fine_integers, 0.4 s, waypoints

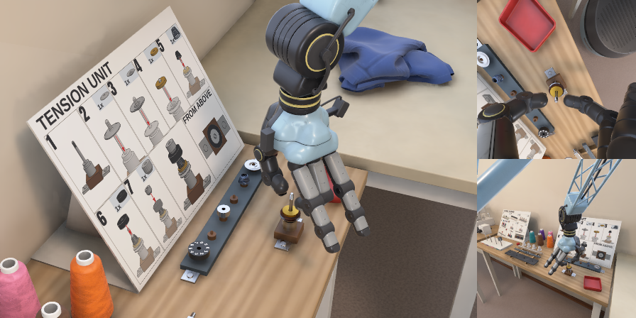R 614 -79 73, 0 0 -100, -74 67 -1, 26, tips 0 -27 158, 30 125 156, 0 22 160, -30 125 156. Camera 532 808 778, 15 -80 -58, -98 -20 2
61445,-7928,7316,-12761,28683,-84,2592,0,-2708,15754,3034,12529,15647,0,2214,15981,-3034,12549,15629

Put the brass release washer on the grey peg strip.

61422,-7846,5456,-12780,28678,-83,2484,0,-2560,15754,3034,12484,15684,0,2319,15992,-3034,12433,15687
